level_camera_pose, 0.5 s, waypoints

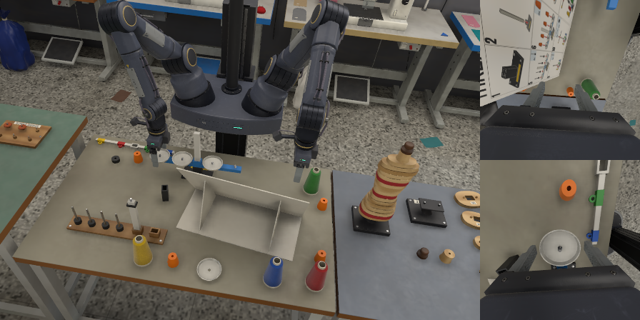R -252 1020 1050, -1 100 0, 15 0 99, 96. L 244 862 839, 0 100 0, 15 0 99, 60. Base. Camera 1099, 4 70 71, 100 -6 0
R437755513499600500515500599096 L561715460500600500515500599060 B500500500

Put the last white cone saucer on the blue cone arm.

R437749511499600500515500599060 L561715460499600500515500599060
